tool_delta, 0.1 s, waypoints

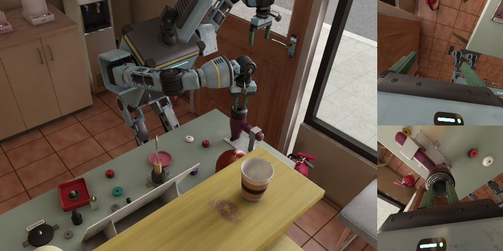R 246 898 1243, 0 100 1, -99 0 -12, 28. L 369 743 1615, 0 100 0, -77 0 -64, 110. Base. Camera 1900, 1 63 78, 100 -2 0

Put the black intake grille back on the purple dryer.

R499499503499500532473 L500499501500500500500 B500500500
